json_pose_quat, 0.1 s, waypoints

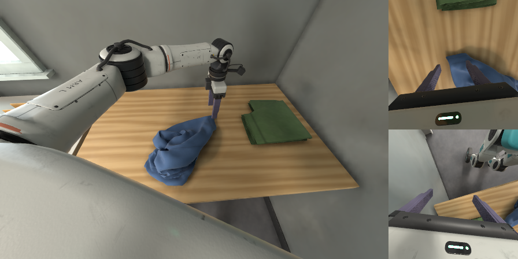R 289 -388 1063, 0 0 -100, 0 100 0, 128. L 604 119 891, 0 0 -100, -88 -47 0, 80. Base. Head 22 52. Camera 140 28 1327, 57 23 -79, 37 -93 0
{"right": {"position": [0.289, -0.388, 1.063], "rotation": [0.000, 0.000, -1.000, 0.000], "gripper": 0.128}, "left": {"position": [0.604, 0.119, 0.891], "rotation": [0.001, 0.858, -0.514, -0.001], "gripper": 0.080}, "base": [0.000, 0.000, 0.000], "head": [0.382, 0.908]}

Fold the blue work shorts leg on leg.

{"right": {"position": [0.288, -0.388, 1.063]}, "left": {"position": [0.607, 0.123, 0.864], "rotation": [0.002, 0.855, -0.519, 0.001]}, "head": [0.373, 0.909]}
